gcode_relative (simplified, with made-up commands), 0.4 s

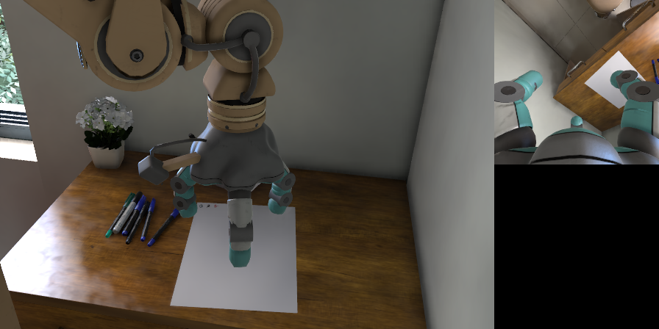R 461 214 279, -1 -3 -100, -28 96 -3, 103, tips 0 -62 120, 53 31 120, -53 31 120. Camera 560 -247 630, -16 84 -51, 98 19 1

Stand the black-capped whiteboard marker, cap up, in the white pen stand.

G91 G1 X-60.6 Y60.0 Z-34.9 A-1.0 B0.7 C9.0 S99.7
M100 (thumb) 0.0 -1.5 0.0
M100 (index) 2.9 1.4 0.1
M100 (middle) -2.9 1.4 0.1
